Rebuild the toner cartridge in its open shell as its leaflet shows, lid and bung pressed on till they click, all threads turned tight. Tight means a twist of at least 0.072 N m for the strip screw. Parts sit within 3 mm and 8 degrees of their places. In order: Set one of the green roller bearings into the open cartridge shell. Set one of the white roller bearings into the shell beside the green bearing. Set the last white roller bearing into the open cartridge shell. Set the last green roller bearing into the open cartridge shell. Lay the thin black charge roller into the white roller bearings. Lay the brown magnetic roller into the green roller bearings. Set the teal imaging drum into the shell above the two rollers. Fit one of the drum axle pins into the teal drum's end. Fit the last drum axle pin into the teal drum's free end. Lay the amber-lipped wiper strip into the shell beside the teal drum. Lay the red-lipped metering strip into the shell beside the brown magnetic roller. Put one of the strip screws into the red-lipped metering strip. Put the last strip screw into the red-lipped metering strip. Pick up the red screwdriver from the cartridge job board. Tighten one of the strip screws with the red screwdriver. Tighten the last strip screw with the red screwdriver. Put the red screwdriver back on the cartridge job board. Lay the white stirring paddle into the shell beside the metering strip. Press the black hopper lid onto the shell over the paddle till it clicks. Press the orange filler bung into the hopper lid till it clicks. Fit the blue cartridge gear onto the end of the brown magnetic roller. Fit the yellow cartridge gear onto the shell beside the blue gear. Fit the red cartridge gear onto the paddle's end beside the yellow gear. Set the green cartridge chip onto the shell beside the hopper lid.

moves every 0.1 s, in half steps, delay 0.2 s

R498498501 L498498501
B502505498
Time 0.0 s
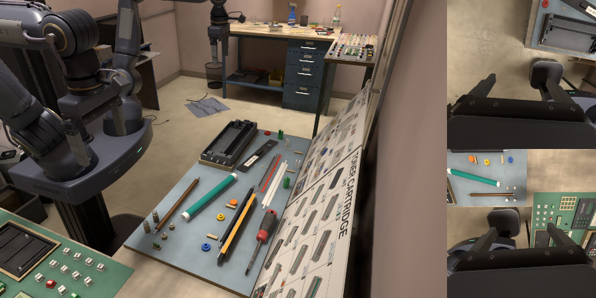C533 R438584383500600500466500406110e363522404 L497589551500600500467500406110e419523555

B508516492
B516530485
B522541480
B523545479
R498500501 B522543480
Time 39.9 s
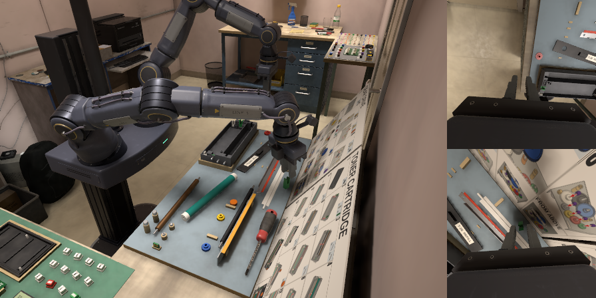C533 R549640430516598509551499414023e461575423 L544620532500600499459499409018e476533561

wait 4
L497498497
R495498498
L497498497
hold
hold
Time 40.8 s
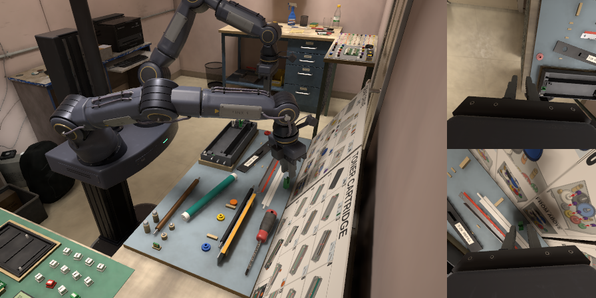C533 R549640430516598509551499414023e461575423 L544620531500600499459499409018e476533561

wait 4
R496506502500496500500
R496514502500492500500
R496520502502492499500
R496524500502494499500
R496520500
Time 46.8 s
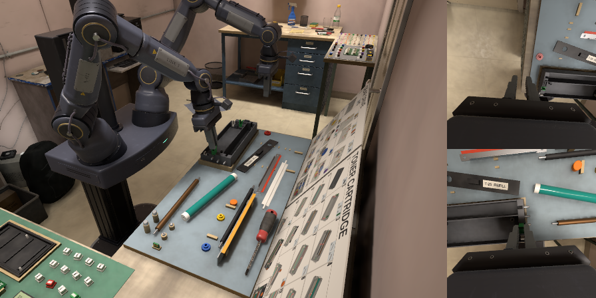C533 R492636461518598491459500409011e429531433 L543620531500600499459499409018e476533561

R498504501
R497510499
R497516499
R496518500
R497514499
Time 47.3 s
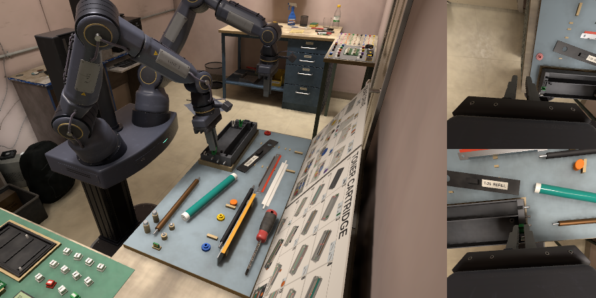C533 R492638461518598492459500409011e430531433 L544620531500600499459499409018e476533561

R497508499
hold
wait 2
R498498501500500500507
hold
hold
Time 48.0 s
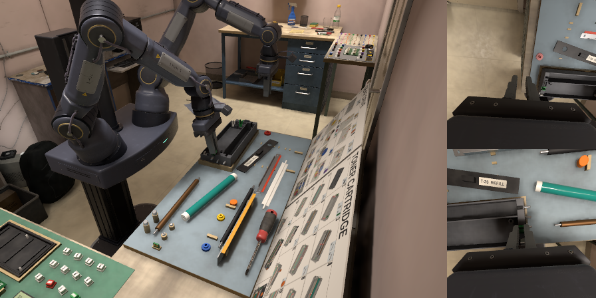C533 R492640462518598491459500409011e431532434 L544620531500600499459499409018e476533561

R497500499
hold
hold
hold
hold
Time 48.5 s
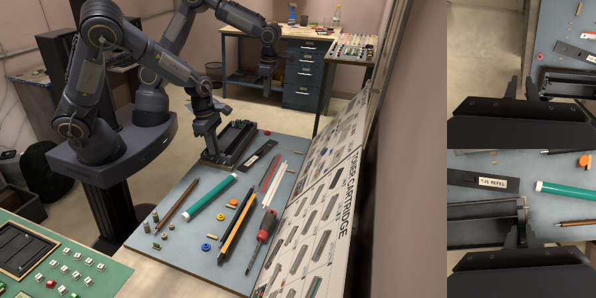C533 R492641462518598491459500409018e432532434 L544620531500600499459499409018e476533561

R497492499
R498486496502504499507
R508476483504522500500
R522470466510544502500
R540472443514568502500
R555482426517586504500
R564494417516596506500e536532482
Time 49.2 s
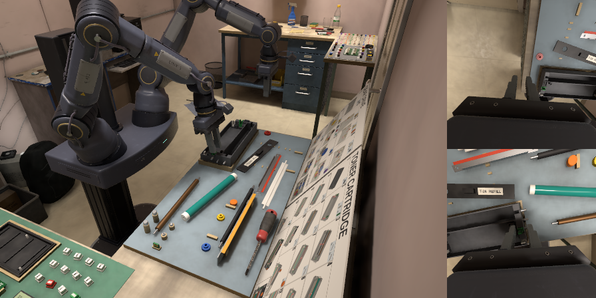C533 R497635455514599493433505426025e430532431 L543620531500600499459499409018e476533561

R570504410516600506500
R569516413512598508500
R565522419510596507500
R551530436507582506500
R536532452504566505500
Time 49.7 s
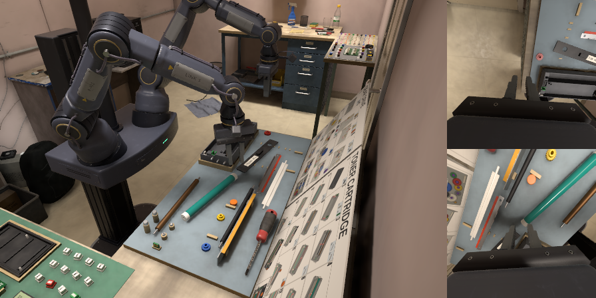C533 R515637432503600498400503509025e443543428 L544620531500600499459499409018e476533561

R518530472502540504500
R506524489501516502500
R501514497500504500500
R499506498
R497502499
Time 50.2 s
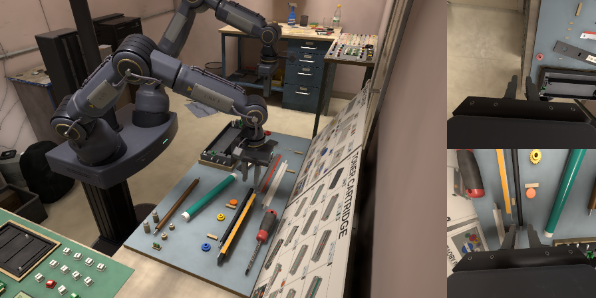C533 R520644425499600500409499541025e450551428 L544620531500600499459499409018e476533561

hold
hold
R498498501
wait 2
R497510499
R497522499499500498500
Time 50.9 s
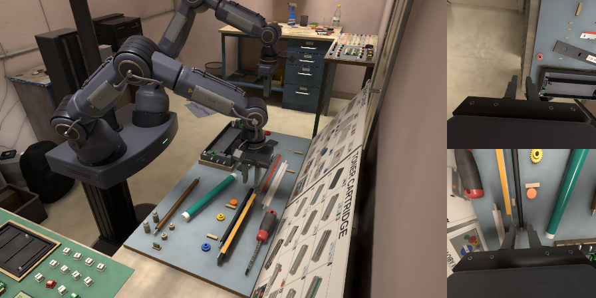C533 R521645425500600500409500541025e450551428 L544620531500600499459499409018e476533561

R497532499
R497536499
R499530498
R497518499
hold
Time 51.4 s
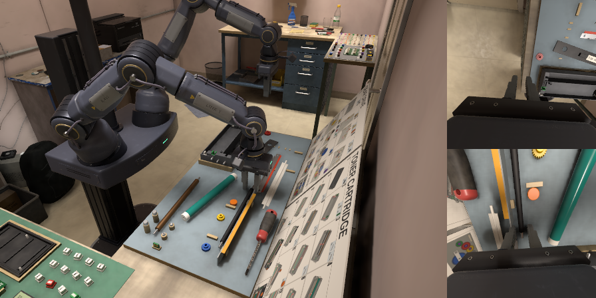C533 R521653425500600500409500541025e452554427 L544620531500600499459499409018e476533561

R497500499
hold
R498500501500500500492
hold
hold
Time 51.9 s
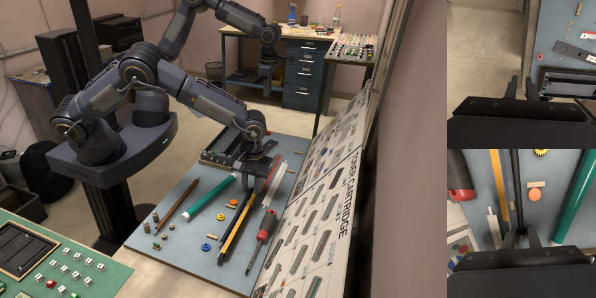C533 R521654424500600500409500541025e453555427 L543620531500600499459499409018e476533561

hold
R497498499500500500493
hold
R497498499500500500496
hold
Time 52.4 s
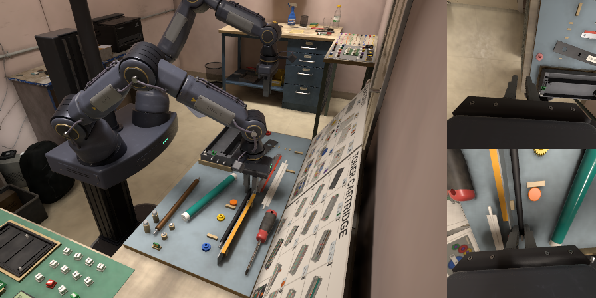C533 R521654425500600500409500541011e453555428 L544620531500600499459499409018e476533561

R497498499500500500496
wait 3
R498492501
R498482501
R495460504
R491436508500498500500e478470499
R480408524502484504500e467460499
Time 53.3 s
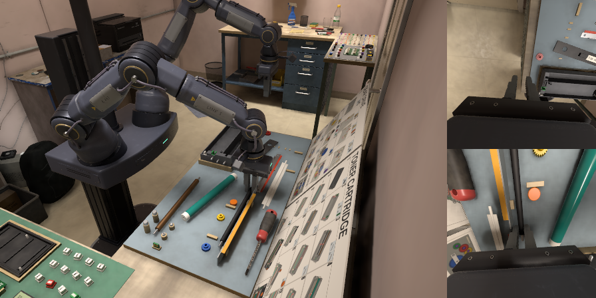C533 R520651425500600500409500541011e451553428 L544620531500600499459499409018e476533561

R470392537503464507500
R465406544507436510500
R462424547510414513500
R460442548515404515500
R461456546517404514500
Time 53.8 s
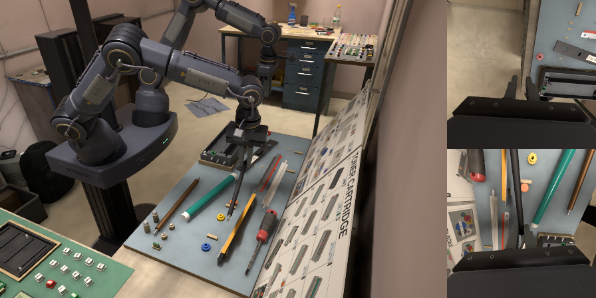C533 R514628433495600503400494506011e443543428 L543620531500600499459499409018e476533561

R461466546521402513500
R462472547525404511500
R462480547529404511500
R463486545530408509500
R462492543534406507500e512520484
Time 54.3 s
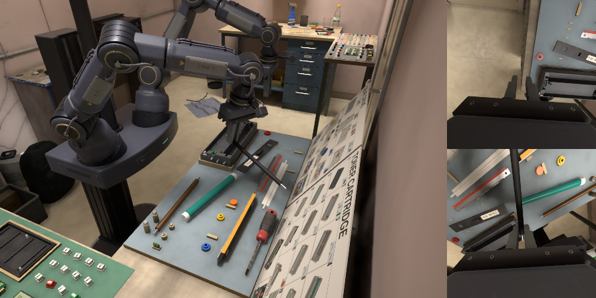C533 R505618446478597509435492425011e443544426 L544620531500600499459499409018e476533561

R463496545537406505500e515526480
R464504542541410504500
R464512542543410503500
R466520541546412501500
R466530541551414502500
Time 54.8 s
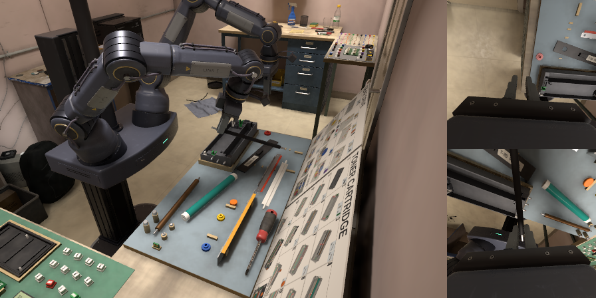C533 R496617458462591515515522404011e446550422 L544620531500600499459499409018e476533561

R469544538553418501500
R471558534549422498500
R478562525534450498500
R485558515517476499500
R491542508506492499500
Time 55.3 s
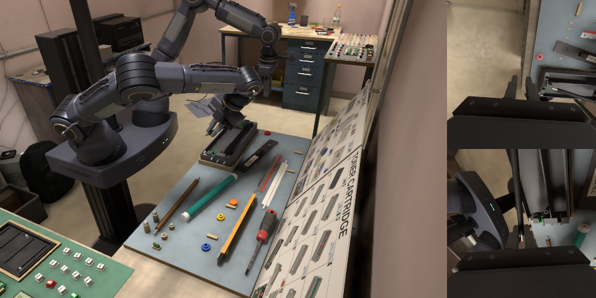C533 R488629469448583520571556457011e453562418 L544620531500600499459499409018e476533561

R495528504
R497516499
R499508498
hold
hold
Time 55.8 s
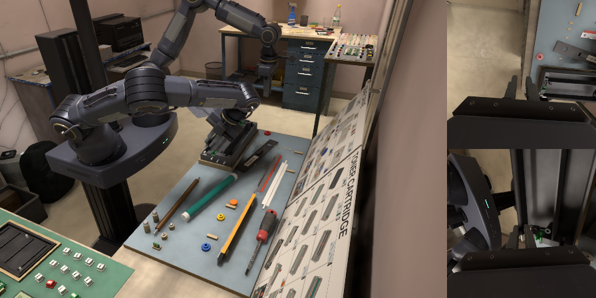C533 R486638470446582521574557464011e455566418 L544620531500600499459499409018e476533561

R497498499501500497500
hold
hold
hold
R496506500501502502500
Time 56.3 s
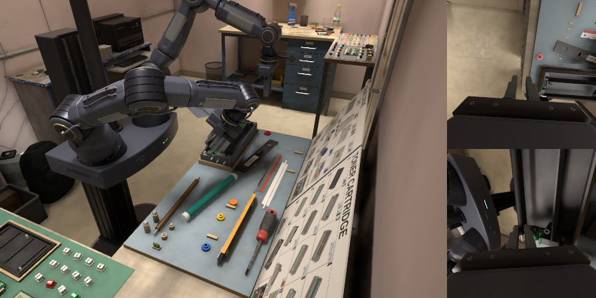C533 R487638470447582521574557464011e455566417 L543620531500600499459499409018e476533561

R496512500e506518493
R497520499e506520493
R497522499502500499500
R498518501
R499512503
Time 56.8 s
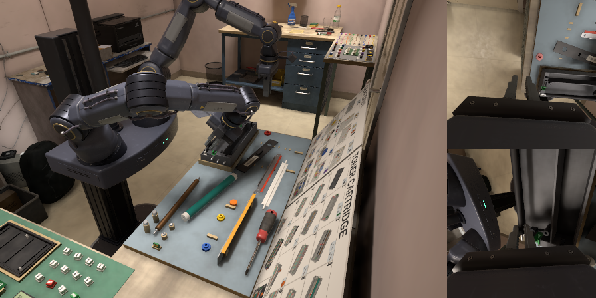C533 R486642470447582522573558464011e456569416 L544620531500600499459499409018e476533561

R499510503502500499500
R498510501504500498500
R497510499505500498500
R497508497
hold
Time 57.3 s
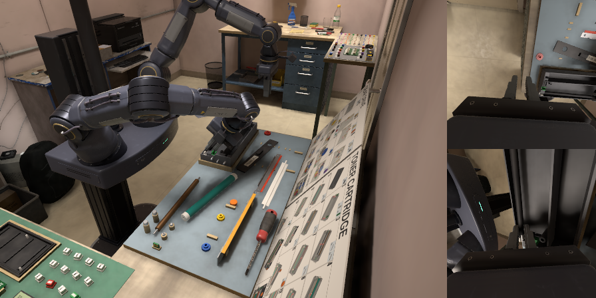C533 R487646471447582523574558465011e456571416 L544620531500600499459499409018e476533561

hold
hold
R498498501502500499510
R498498501502500499505
hold
hold
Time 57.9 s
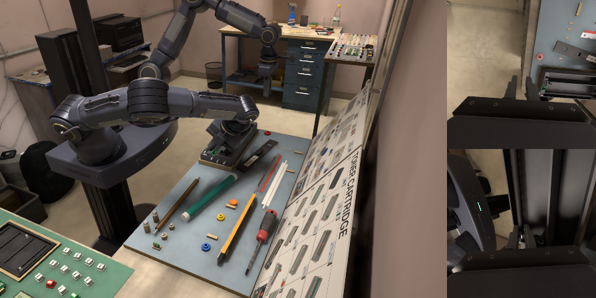C533 R486647471448582524574558466012e456571415 L544620531500600499459499409018e476533561

hold
hold
hold
hold
R501494497
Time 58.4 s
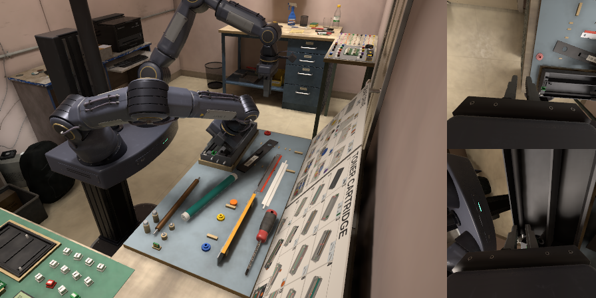C533 R486647471448582524574558466016e456571415 L544620531500600499459499409018e476533561

R505488496500500500513
R510470493
R514450487
R507420477
R497396469
R486382454
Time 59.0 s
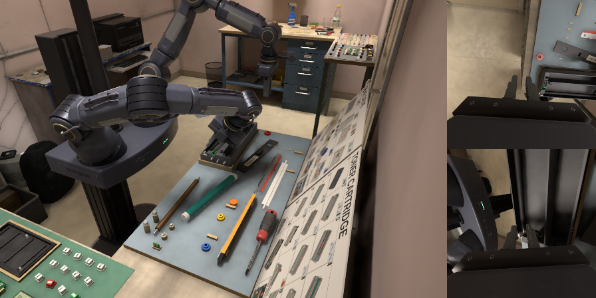C533 R489636468448582524574558466029e454567416 L544620531500600499459499409018e476533561

R478388440499500498500
R468400418493500490500e431442463
R461420406491500480500
R455444393489500474500
R450468387486498469500
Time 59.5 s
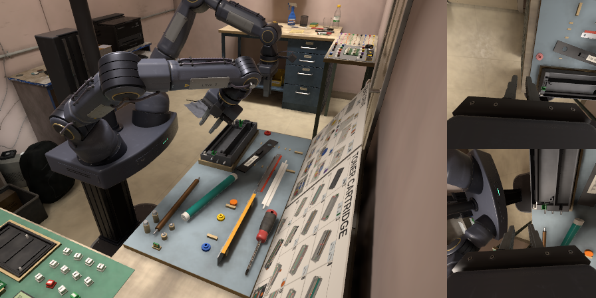C533 R484610452453585522577552464029e437550408 L544620531500600499459499409018e476533561

R449496385483498466500
R449520385483500466500
R452548392486500467500
R456572399486500469500e402478495
R461592417486500473500e431492493
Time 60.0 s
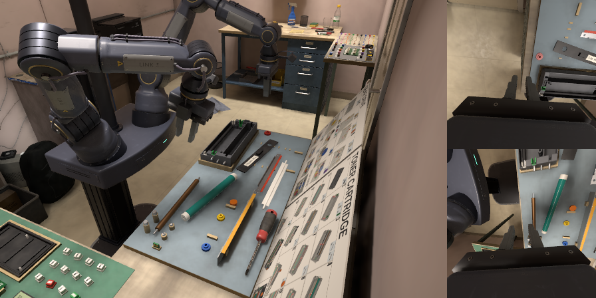C533 R471608422480598509589522459029e403536402 L543620531500600499459499409018e476533561

R469604435489500479500e461504486
R475606454494500487500
R483600470498500495500
R491578484
R495552493
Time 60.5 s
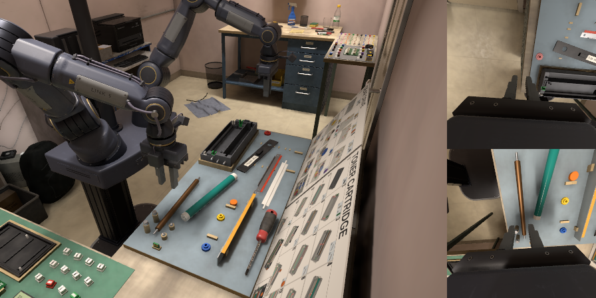C533 R462634403499600501591501458029e395538397 L543620531500600499459499409018e476533561

R497532497
R497522499
R498514501
R498506501
hold
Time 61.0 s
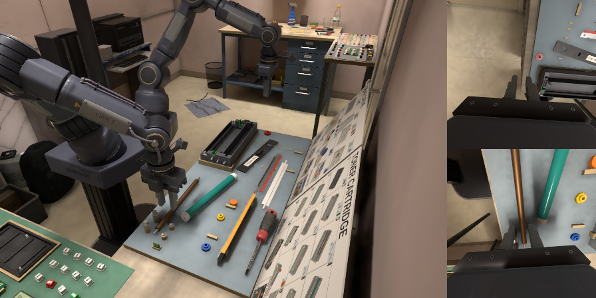C533 R461646401499600500591501458029e398542394 L543620531500600499459500409018e476533561

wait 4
R501500502
hold
hold
R498498501
hold
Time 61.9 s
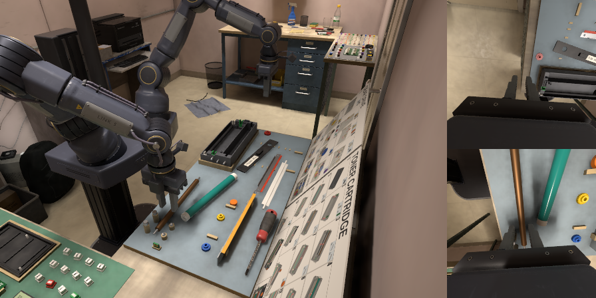C533 R462647402499600500591501458029e399542393 L543620531500600499459500409018e476533561

hold
R498506501
R499516503499498498500
R501524502
R500526500
R500520500
R498512501
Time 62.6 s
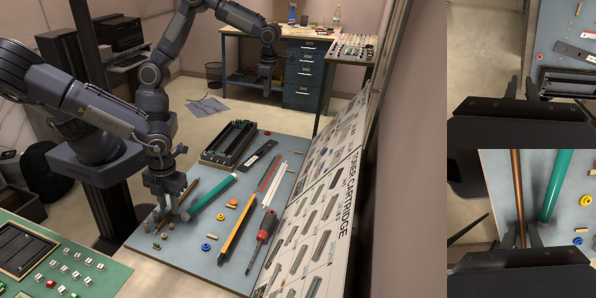C533 R462651402500600500591500459029e401544392 L543620531500600499459500409018e476533561

hold
R498502501
R498500501502500499471
hold
hold
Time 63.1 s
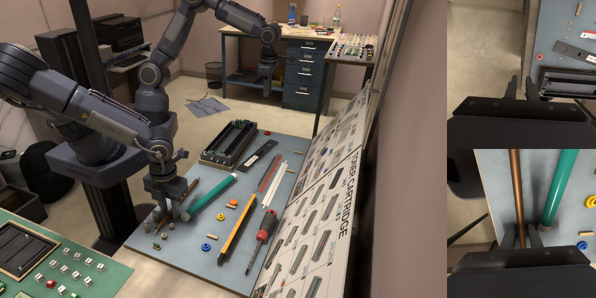C533 R462653402500600500591500459029e402545391 L543620531500600499459500409018e476533561

hold
hold
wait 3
R498492501
R498484501
R501464506
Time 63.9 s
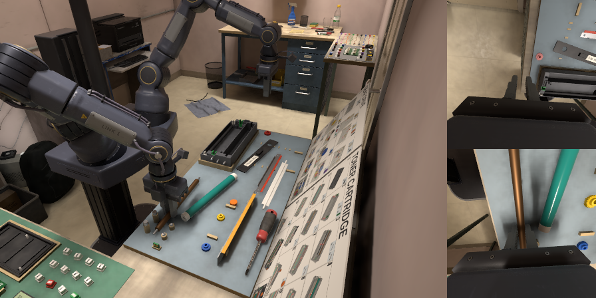C533 R462653402500600500591500459015e401545391 L543620531500600499459500409018e476533561

R507446516
R519426544e495476524
R531416571498500501500e508476527
R542422595
R548434608
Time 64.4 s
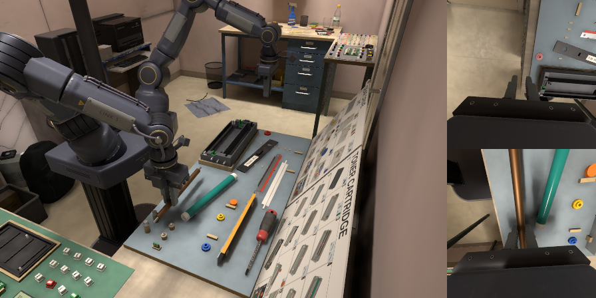C533 R465640408500600500591500459015e400539397 L543619531500600499459500409018e476533561

R553446616
R554458618500500500500
R553470621
R555480624e593520538
R557492626e600526548
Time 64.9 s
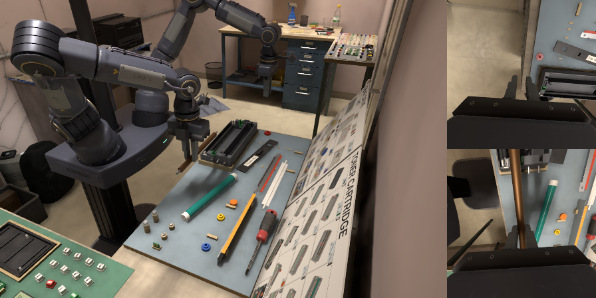C533 R479625438499600499591500459015e417538405 L544620531500600499459500409018e476533561

R556502622500500500500e600528559
R551518615e593532566
R545534603499500498500e584538566
R533544575
R520544546
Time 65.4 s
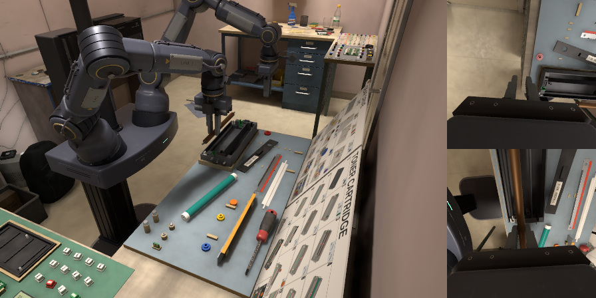C533 R496627473499600498591500459015e443547421 L544620531500600499459500409018e476533561

R507536516
R502526504
R499512498
R497506499
R497502499
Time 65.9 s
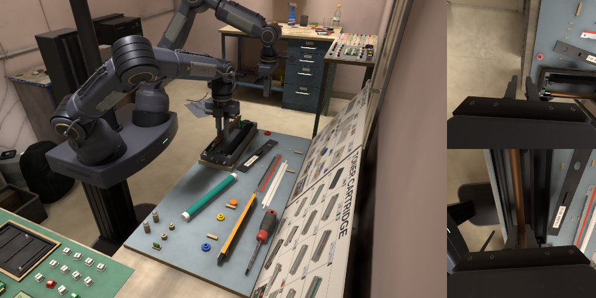C533 R499636479499600498591500459015e449551426 L544620531500600499459499409018e476533561

hold
hold
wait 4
R497498497
hold
hold
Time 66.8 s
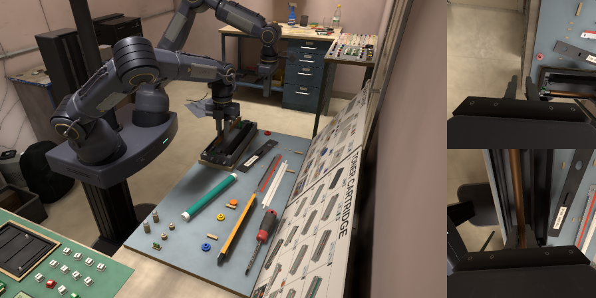C533 R499636479499600498591500459015e449551426 L544620531500600499459499409018e476533561

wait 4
R500504500
R500512500500502500500
R500520500
R498524501
R498518501
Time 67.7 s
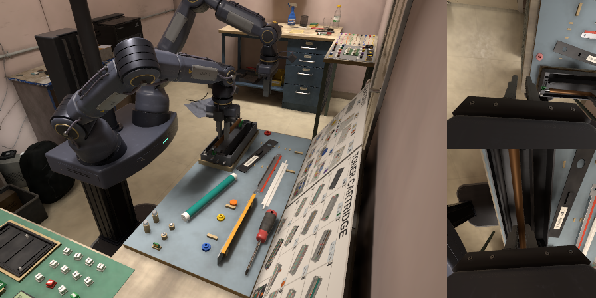C533 R499639479499600497591500458015e450552426 L544620531500600499459499409018e476533561

R498512501
R499510503502500499500
R498512501504500498500
R497510497505500498500
R497506497
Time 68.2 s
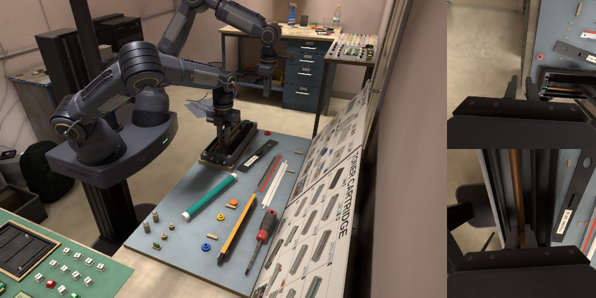C533 R500644479500600499591500458015e452554426 L544620531500600499459499409018e476533561

hold
hold
hold
R497498499502500499510
R497498499502500499506
R497498499500500500500
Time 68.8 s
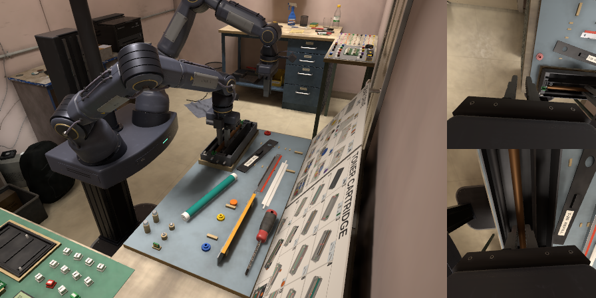C533 R500645479500600500591500458015e452555425 L544620531500600499459499409018e476533561

hold
hold
hold
hold
hold
R497494499
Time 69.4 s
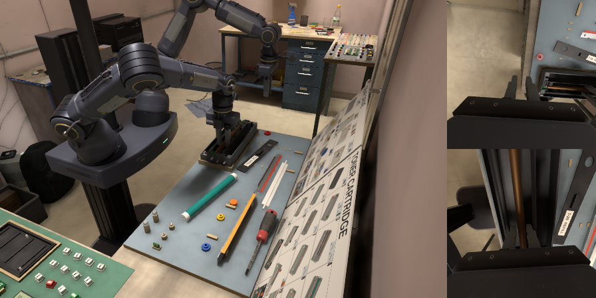C533 R500645479500600500591500458021e452555425 L544620531500600499459499409018e476533561

R497484499500500500516
R498464495
R494444485
R487424460500502500500
R480410435500504500500e443462455
R475416408500506500500e429464444
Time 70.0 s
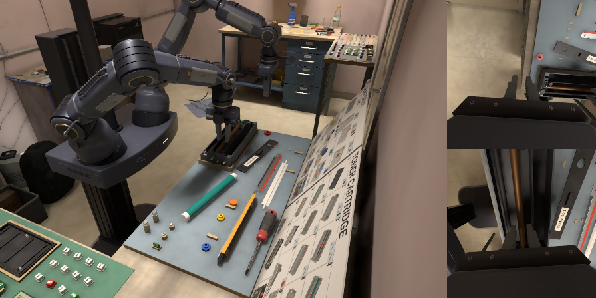C533 R499636477500600500591500458036e446549422 L544620531500600499459499409018e476533561

R472434392500510500500e423468444
R469454380500512500500e419474446
R466474373500512500500
R464496369498514501500
R465514371498514501500
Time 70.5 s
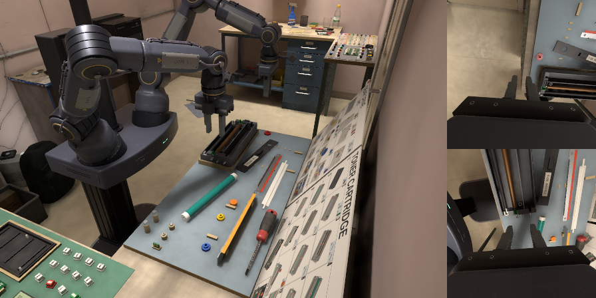C533 R491618446501600501587500450037e424540408 L543620531500600499459499409018e476533561

R467536375498514501500
R472554386500514500500
R474574402500512500500e482526460
R479584422500508500500
R487574455498504501500
